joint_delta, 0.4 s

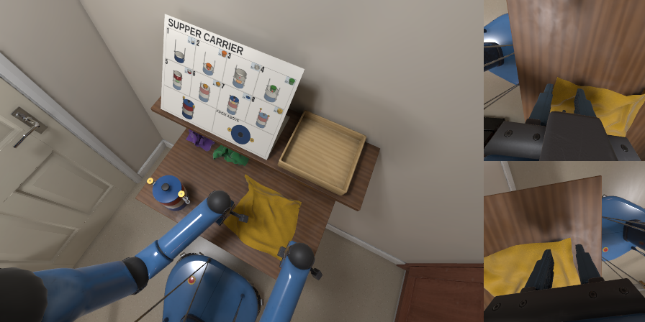R joints -2 -6 106 0 -99 -90, 396 -206 76, 0 0 -100, -100 -3 0, 39. L joints -21 1 97 0 -99 105, 422 81 78, 0 -1 -100, 99 -11 0, 39. Torso joints 786. Base. Camera 293 -51 1037, 36 17 -92, 47 -88 2

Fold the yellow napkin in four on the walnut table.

R496502480500517509500 L494503479500518483500 B500500500
